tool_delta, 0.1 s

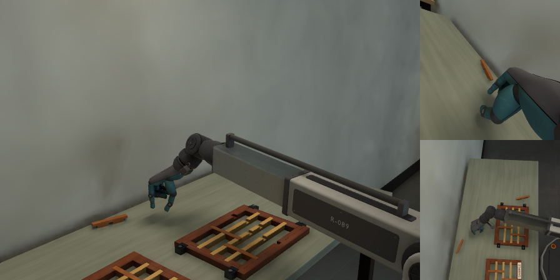R -156 618 1298, -8 99 -8, -96 -6 28, 14, tips 15 25 122, 15 70 123, 6 36 87, -9 32 78, -18 32 70. Base. Camera 687, 0 30 95, 100 0 0

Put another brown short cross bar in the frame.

R504530502497507519499t500500500i500501500m500500500r500499499l500500500
